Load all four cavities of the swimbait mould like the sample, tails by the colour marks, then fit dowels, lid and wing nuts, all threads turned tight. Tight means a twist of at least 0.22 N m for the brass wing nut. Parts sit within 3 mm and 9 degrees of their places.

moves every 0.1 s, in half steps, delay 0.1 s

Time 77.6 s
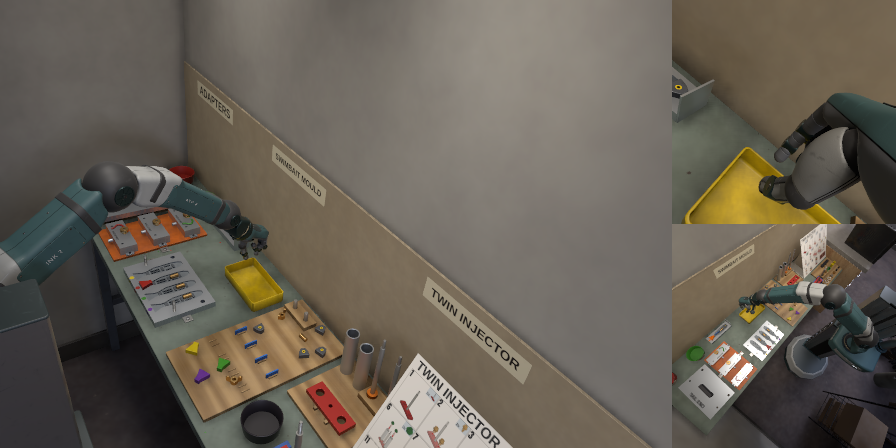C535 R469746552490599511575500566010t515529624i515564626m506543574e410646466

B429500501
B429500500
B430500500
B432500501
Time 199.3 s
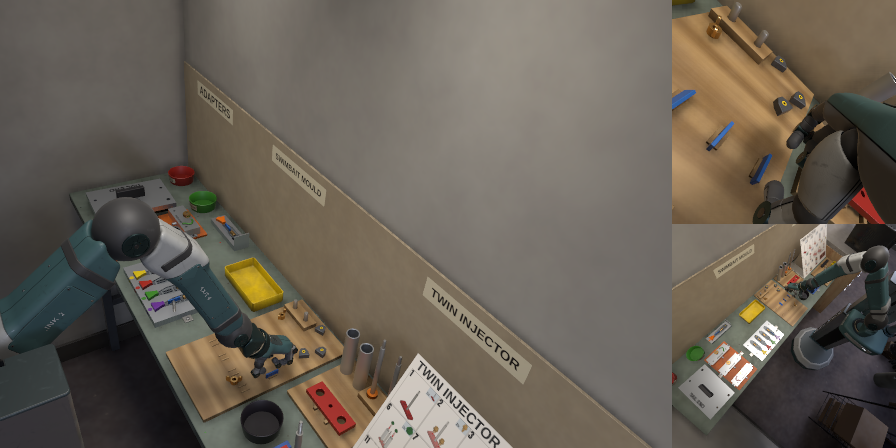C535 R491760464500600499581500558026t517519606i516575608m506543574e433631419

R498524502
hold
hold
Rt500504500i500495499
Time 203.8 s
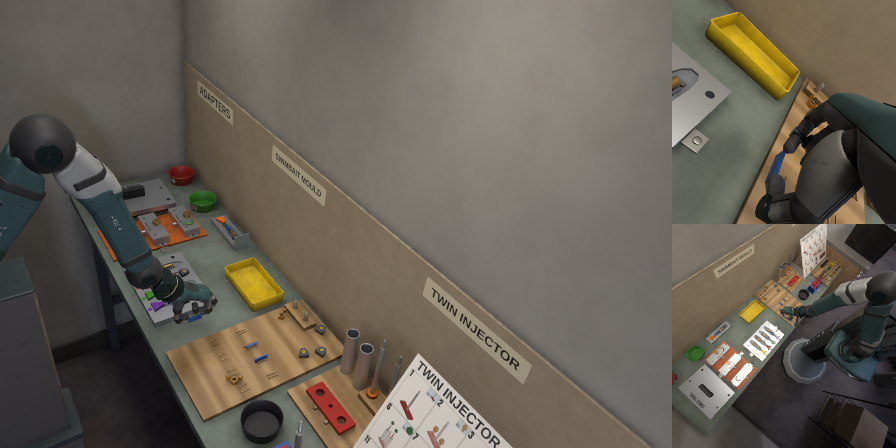C535 R437749494500600500583500556017t517524607i518568608m507544564e387615455

B555500500
B548500499
B539500499
B529500500
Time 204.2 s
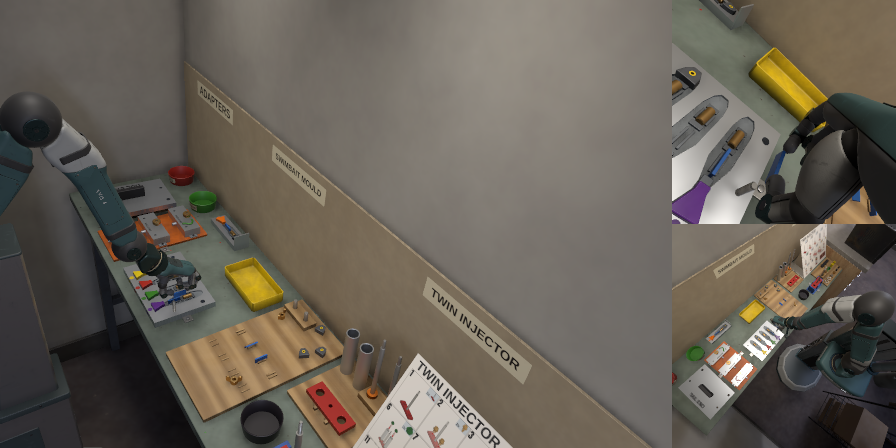C535 R424749513500600500583500555017t517524607i518568608m507544564e374615475

B518500500
hold
hold
hold
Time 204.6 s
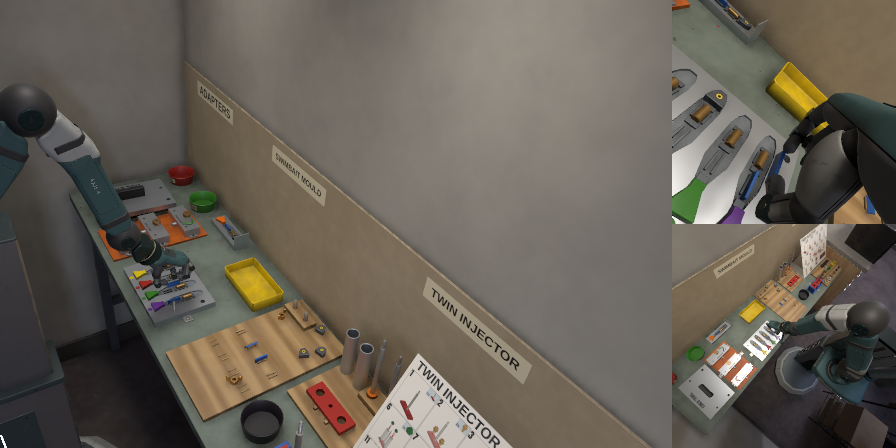C535 R419749520500600500583500555017t517524607i518568608m507544564e369615482

R488514513504500501500 B501500500
R475532528507500503500
R469542535509500502500
R470546533509500502500
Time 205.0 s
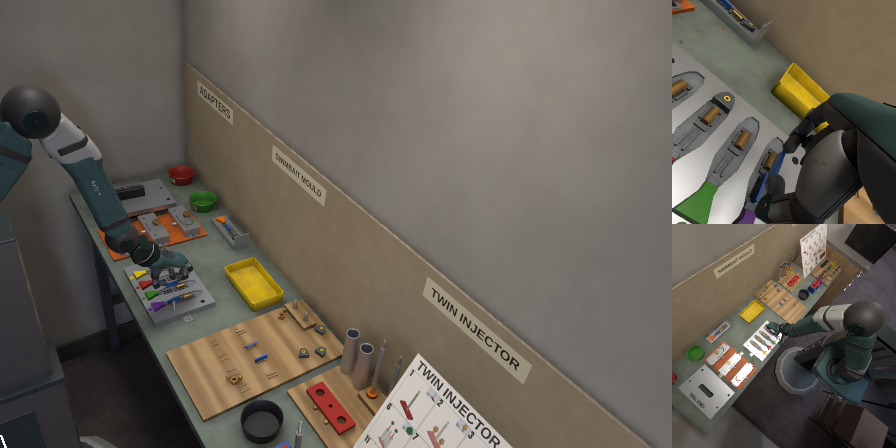C535 R417752523499600503583499555017t517524607i518568608m507544564e370617485

R478542523
R487534515502500502500
R495518505
hold
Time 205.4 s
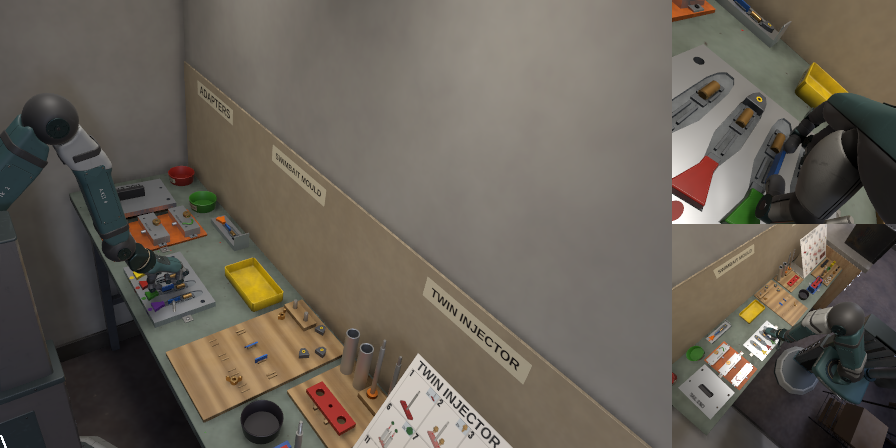C535 R412760528498600507583498555017t517524607i518568608m507544564e374623492

hold
hold
R501500504
R499500506500498500500
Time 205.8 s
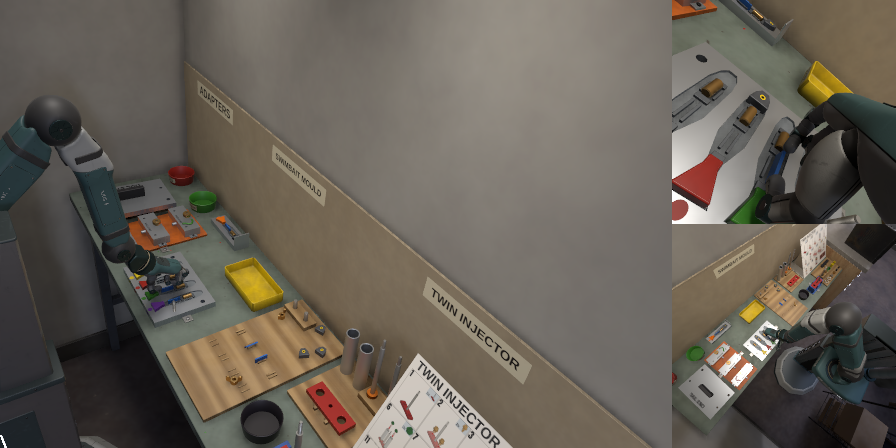C535 R412761528498600507583498555017t517524607i518568608m507544564e375624492

R499502504
R500504502
R500506500
R500506500
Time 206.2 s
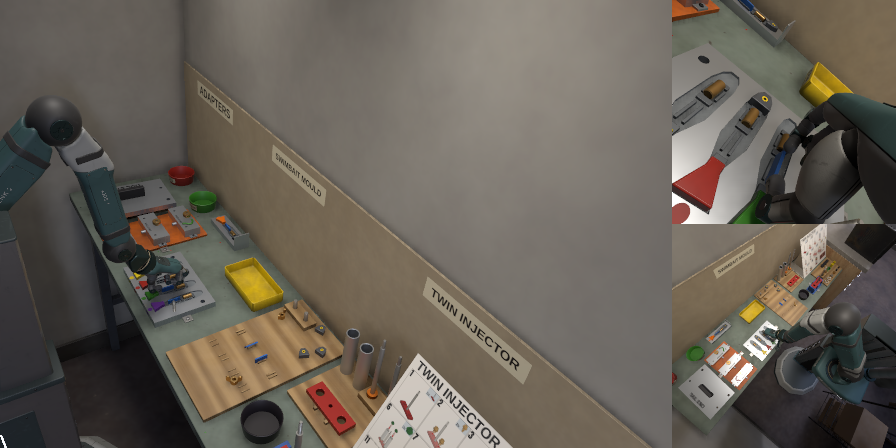C535 R412761529498600507583498556017t517524607i518568608m507544564e375624493

hold
hold
hold
Rt499501499i500497499
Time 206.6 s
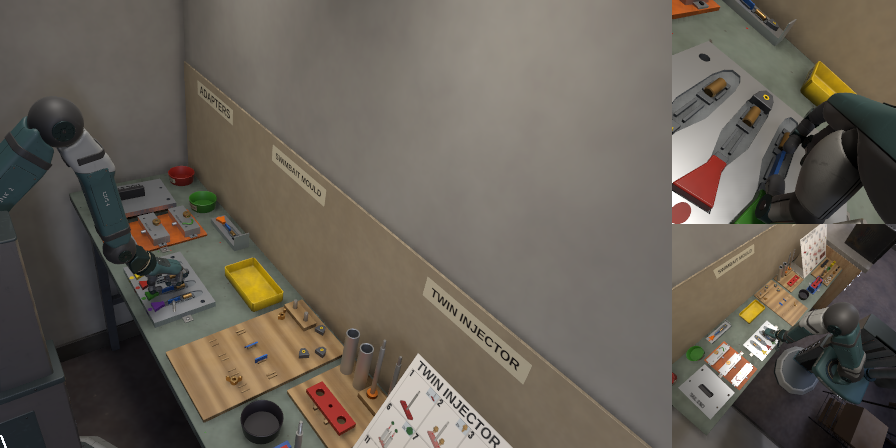C535 R412762529498600507583498556017t517524607i518568608m507544564e375625493

Rt500499500i500499500
Rt500498500i500502500
Rt500495500i500505500
Rt500497500i500506500m500500502
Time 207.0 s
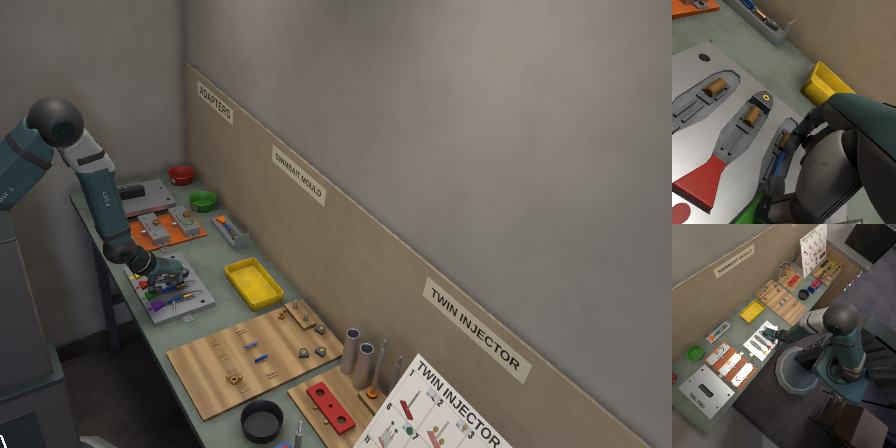C535 R412762529498600507583498556018t517523607i517568608m507544564e375625493

Rm500499505
Rm500499506
hold
R500496500
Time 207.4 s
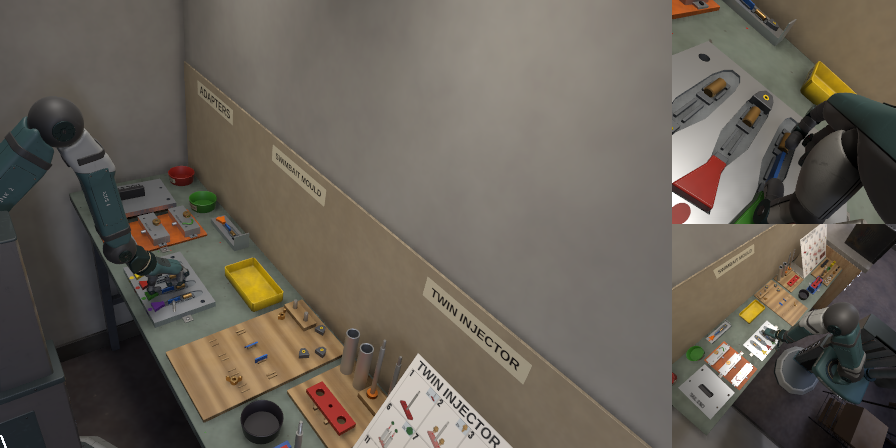C535 R412762529498600507583498556023t517520607i517574609m507543569e375625493

R498486498i499500499
R511478506500498498500t499502500i499498499m500500504
R537476521497496497500t500504499i500495498m500500501
R565480535493492495500t500501499i500499499m500500503
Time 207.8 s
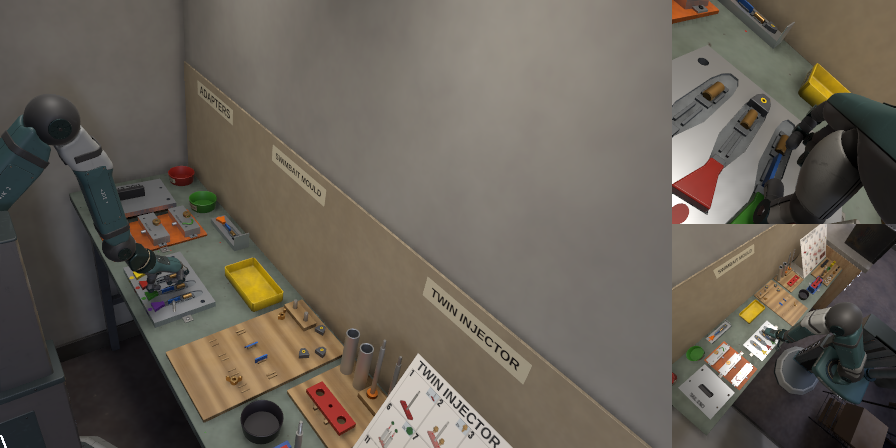C535 R413760529498600507583498556022t517521607i517573608m507543571e374623492

R590484548491488494500t500503499i500498499m500500499
R604486555490486492500t500499500i500500501m500500501
R609488559490486490500t500501500i500497500m500500499
R609488559490486490500t500502500i500497500m500500497
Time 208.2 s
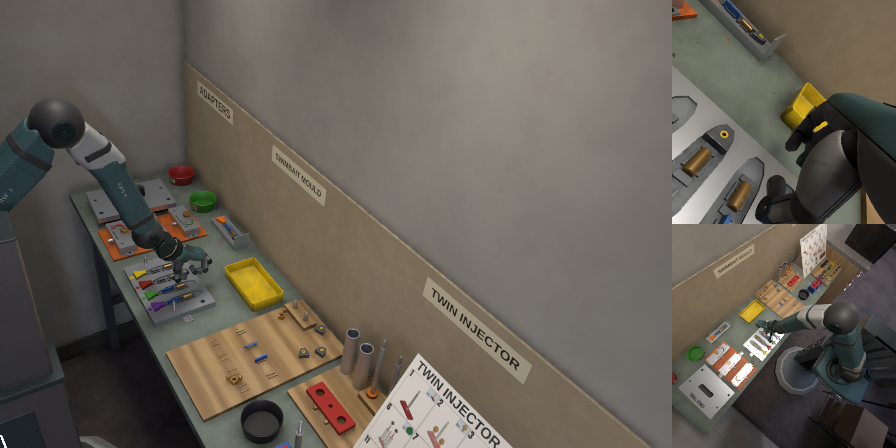C535 R430756538502600500578498562018t517524606i517570607m507543573e377626492

R609488559490484490500t500501500i500499500m500500501
R606488557490484490500i500501501
R604488555490486492500
R590490548492488491500
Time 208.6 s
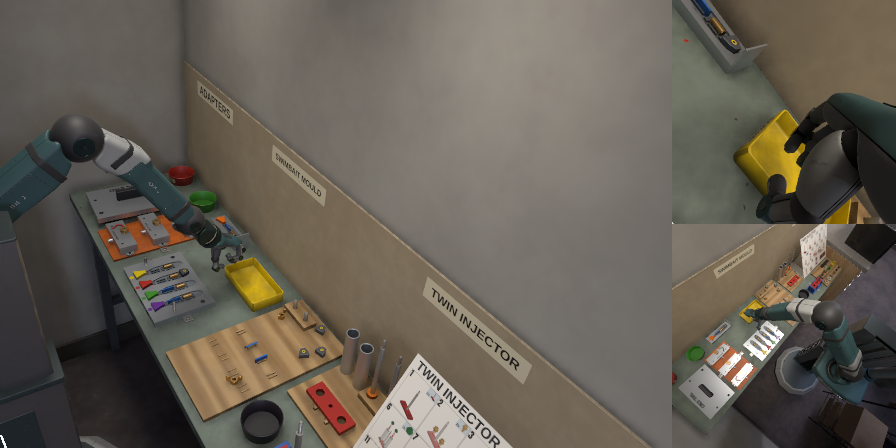C535 R453754550509599492570499571016t517524606i517569607m507543573e384635496

R572492538494490493500
R546494525495492495500
hold
hold
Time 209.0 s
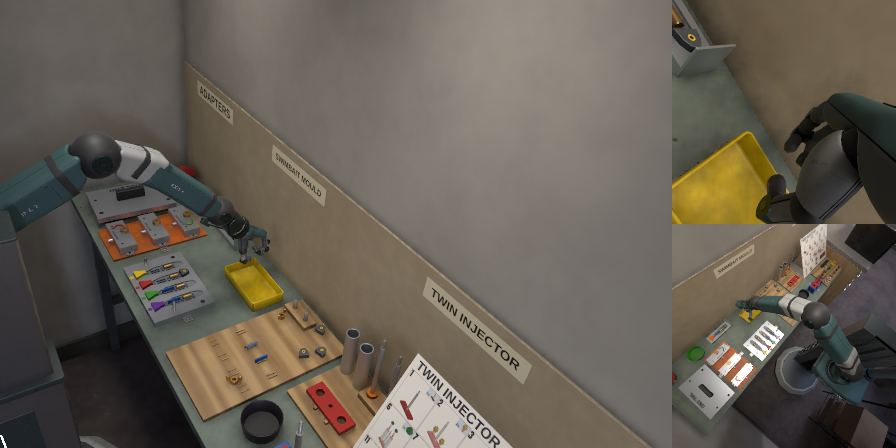C535 R470752559513598487564501576017t517524606i517569608m506543574e390646499

hold
R500500500
B499500500
B494500500
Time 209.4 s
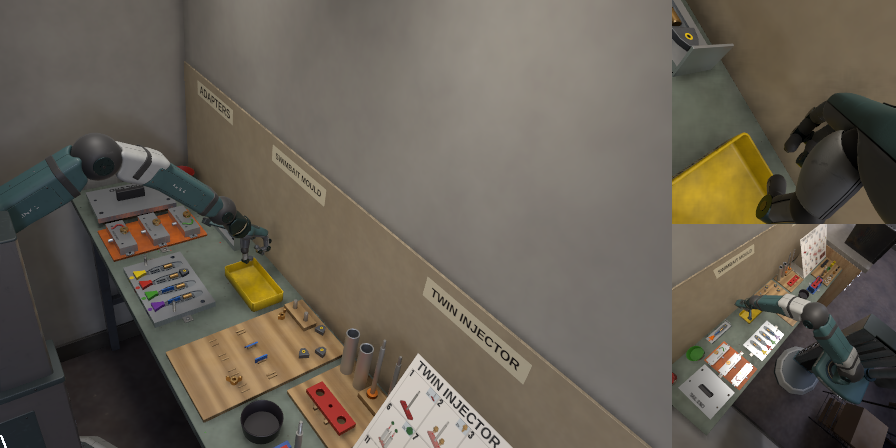C535 R470752559514598488564501576017t517524606i517569608m506543574e390646499

B486500501
B475500501
B464500501
B455500501
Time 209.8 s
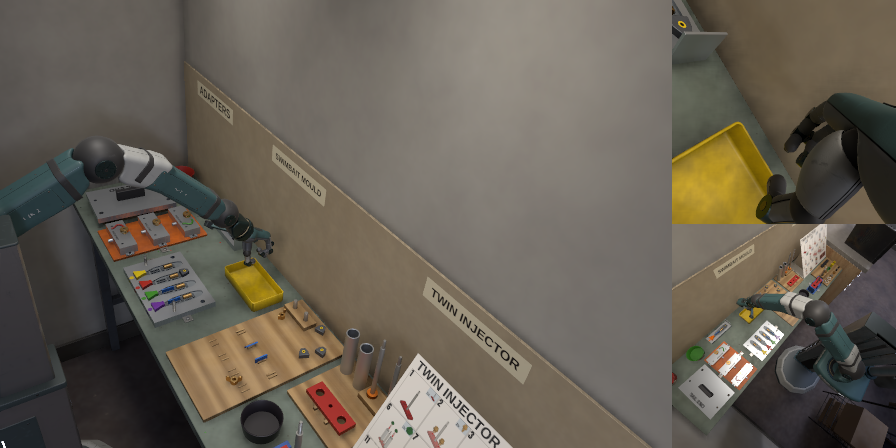C535 R472752554514598488564501577017t517524606i517569608m506543574e393646495

B448500502
B441500503
B436500503
B432500503
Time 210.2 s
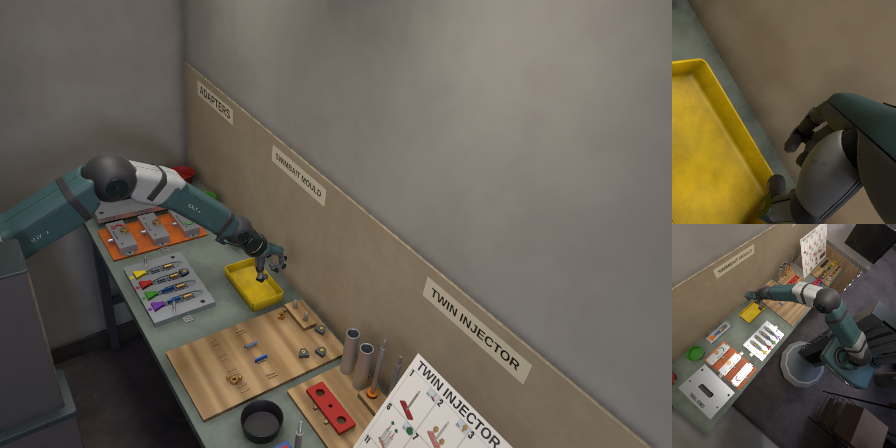C535 R486752535514598488564501577017t517524606i517569608m506543574e409646472

B431500502
B430500503
B433500503
B435500503
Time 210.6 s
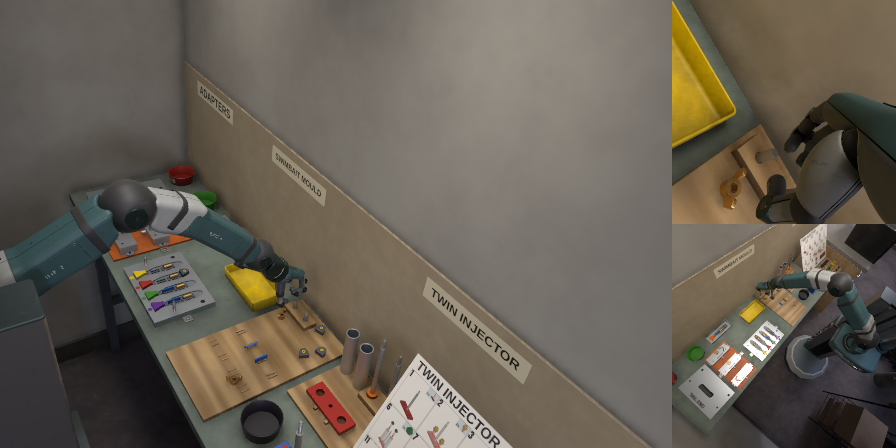C535 R500752514514598488564501577017t517524606i517569608m506543574e421646454

B441500502
B447500502
B455500501
B464500501
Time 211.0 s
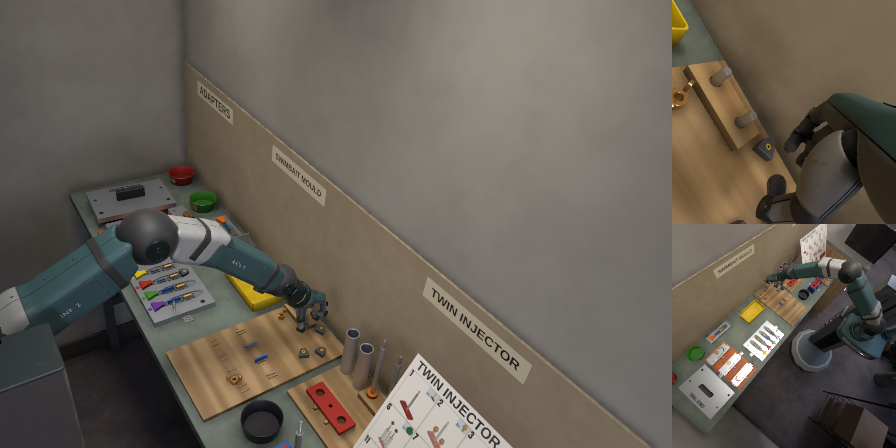C535 R514752494514598488563501578017t517524606i517569608m506543574e435646434

B474500501
B484500501
hold
hold
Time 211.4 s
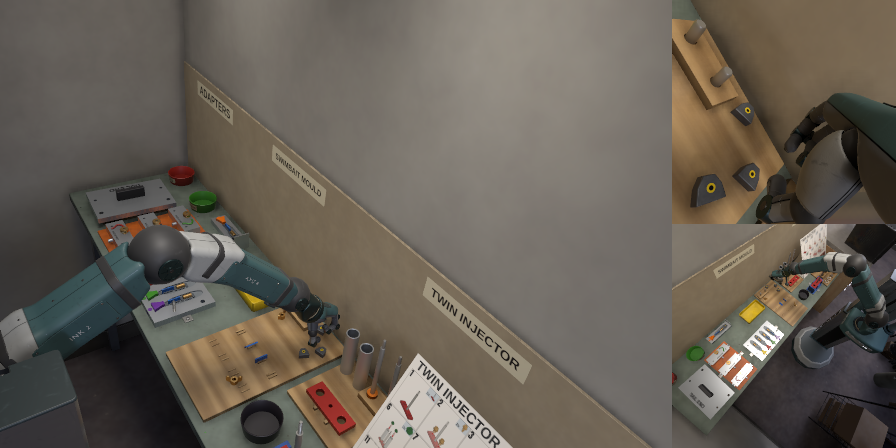C535 R521752485514598488563501578017t517524606i517569608m506543574e442646424

hold
hold
hold
hold
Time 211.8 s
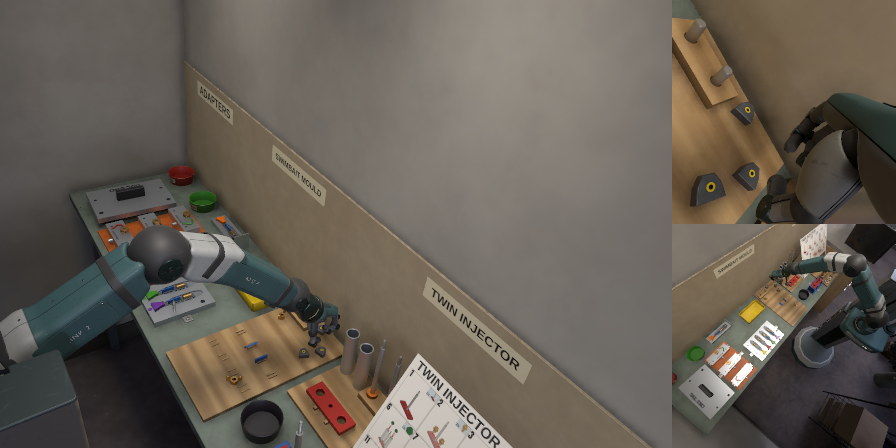C535 R520752485514598488563501578017t517524606i517569608m506543574e442646424

hold
R500526498
R500550498
R500558498
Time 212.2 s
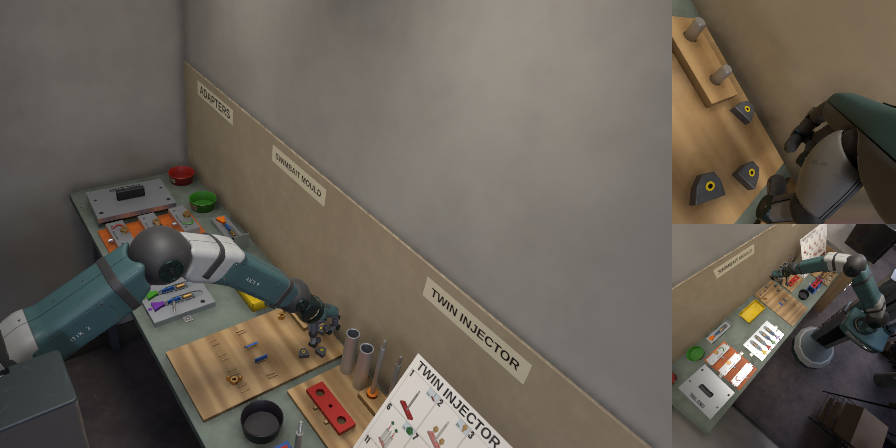C535 R520755485514598488563501578017t517524606i517569608m506543574e444649425

R500546500t501504501i501495500
R500526500502502500500
Rt501504500i501495500
R500500500500500500500t500503500i500495500
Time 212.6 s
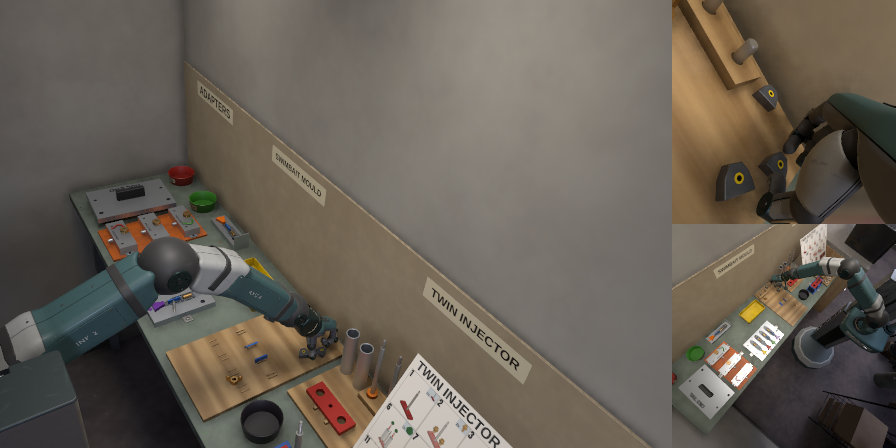C535 R521763485514598488563500578012t517527607i518566608m506543574e445653426

Ri500495500
Rt500498500i500499500
Rt500500498i500498498
Rt500502498i500497498m500500497
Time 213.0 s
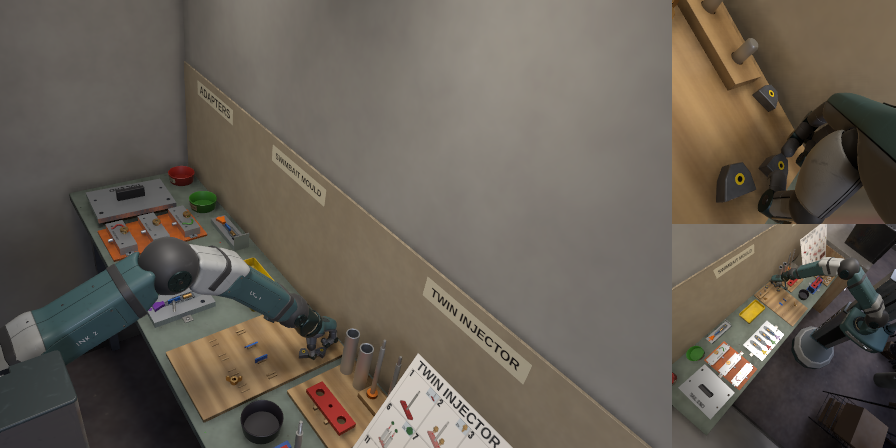C535 R521763485514598488563500578010t517528606i518562608m507543574e445653426

R500500498500502502500
R500500498506512507500t501504499i501495498m500500497
R502500500511522512500t500504499i501494498m500500497
R502500498517532515500t500505498i501493497m500500497
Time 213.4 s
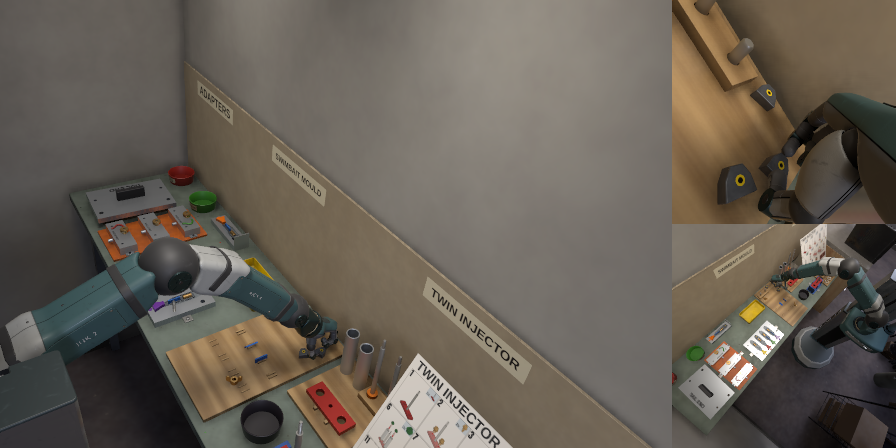C535 R520763485510599490568501574009t517529607i518563608m507543570e445653426

R502502498520536516500m500500497
R502502498520536516500
R502502498517530513500m500500497
R502502498509518506500
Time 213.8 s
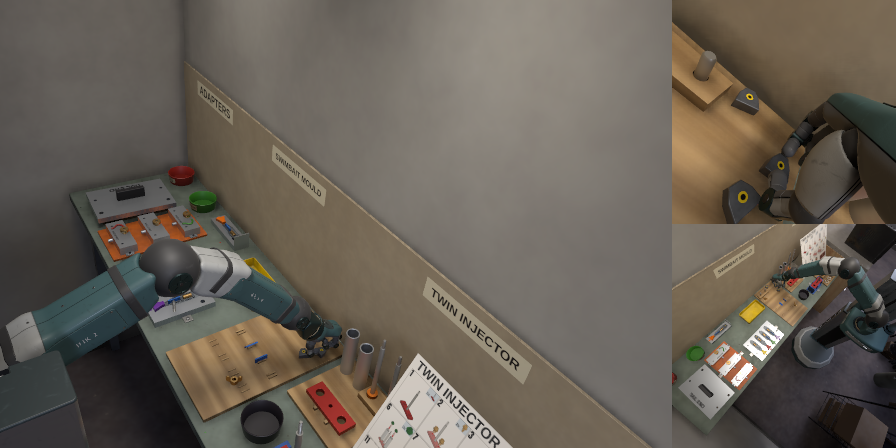C535 R520763485498600503584500555009t517529607i518563608m507543567e446653425

Rm500500497
R500502498500500500500
hold
R500500500m500501499
R500492500
